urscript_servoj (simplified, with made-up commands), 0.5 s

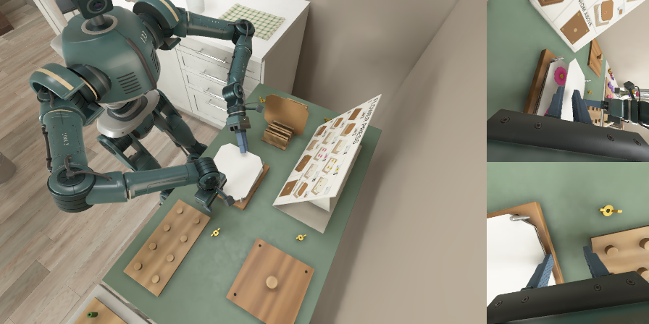R joints 95 40 -113 93 -87 70 -125, 490 -202 881, 0 0 -100, -5 -100 0, 58. L joints 70 40 -91 112 35 -35 105, 501 4 931, 53 -62 -57, -4 -69 72, 18. Torso joints 405. Base. Camera 739 -449 1680, -25 46 -85, 89 46 -1
right: servoj([1.6498, 0.6899, -1.9722, 1.6189, -1.5239, 1.2157, -2.1836])
right: rq_move(121)
left: servoj([1.2208, 0.6965, -1.5898, 1.9491, 0.6186, -0.6139, 1.8365])
left: rq_move(214)
set_torso([0.405])
set_base([0.000, 0.000, 0.0000])

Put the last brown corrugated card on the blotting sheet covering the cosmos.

right: servoj([1.6481, 0.6849, -1.9712, 1.6155, -1.5238, 1.2153, -2.1815])
left: servoj([1.2293, 0.7240, -1.6392, 1.9366, 0.6268, -0.6405, 1.7678])
set_base([0.000, 0.000, -0.0001])
